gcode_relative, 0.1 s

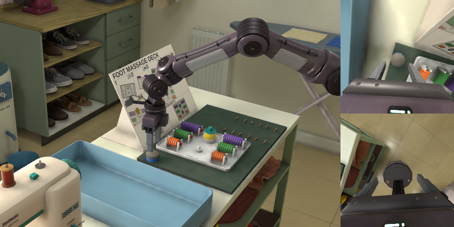R 375 -21 136, 0 0 -100, 0 -100 0, 110. L 165 777 77, 0 -1 -100, 92 -40 0, 63. Base. Camera -1269 884 897, 89 -10 -44, -9 -100 5

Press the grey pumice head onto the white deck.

T2 G91 G1 X-0.3 Y-0.1 Z-1.0
